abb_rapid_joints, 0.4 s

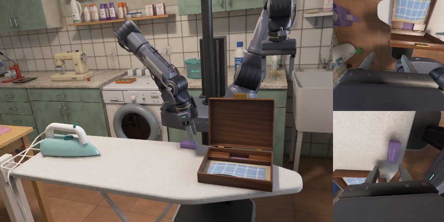R joints -5 42 29 119 -44 36 -31, 350 5 946, -1 23 -97, -99 -15 -2, 57. L joints 7 -10 4 104 -20 85 -2, 313 321 1191, 0 0 -100, 1 -100 0, 76. Torso joints 575. Base. Camera 1332 303 1436, -87 -36 -34, -35 93 -10
T_ROB_R: MoveAbsJ [-4.8,41.6,29.0,118.7,-44.3,36.2,-31.4], vmax, fine, tool0;
T_ROB_R: g_MoveTo 57.5;
T_ROB_L: MoveAbsJ [7.0,-10.2,3.6,104.0,-19.7,85.1,-1.6], vmax, fine, tool0;
T_ROB_L: g_MoveTo 75.8;
Set_torso [575.4];
Set_base [0.0,0.0,0.0];

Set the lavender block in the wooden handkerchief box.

T_ROB_R: MoveAbsJ [-1.9,44.5,34.6,117.3,-49.2,45.0,-56.5], vmax, fine, tool0;
T_ROB_R: g_MoveTo 88.5;
T_ROB_L: MoveAbsJ [7.0,-10.2,3.6,104.1,-19.7,85.1,-1.6], vmax, fine, tool0;
Set_base [0.1,0.0,0.0];
